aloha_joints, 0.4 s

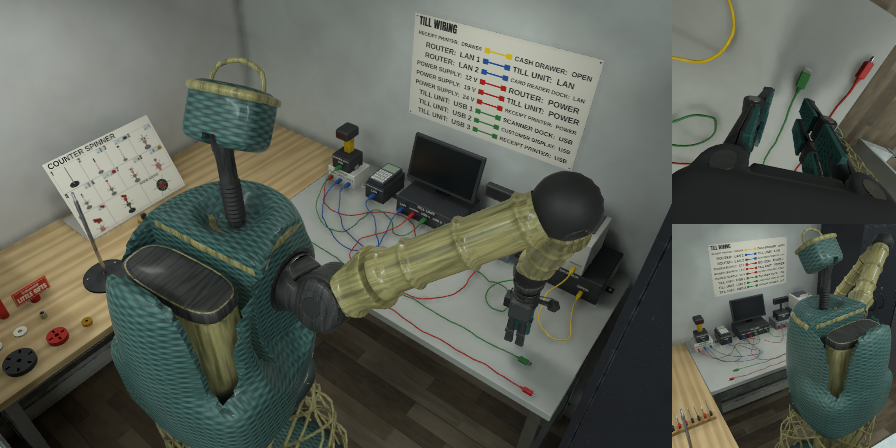R joints 159 46 -23 125 -73 -31 115, 479 -554 81, 1 -4 -100, -100 -1 0, 36. Torso joints 679. Base. Camera -584 -714 1314, 62 44 -65, 56 -83 -3
[2.770, 0.811, -0.406, 2.179, -1.280, -0.549, 2.013, 0.32, 0.679, 0.000, 0.000, 0.000]

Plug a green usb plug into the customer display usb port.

[2.733, 0.806, -0.447, 2.177, -1.306, -0.494, 2.115, 0.35, 0.678, 0.000, 0.000, 0.000]
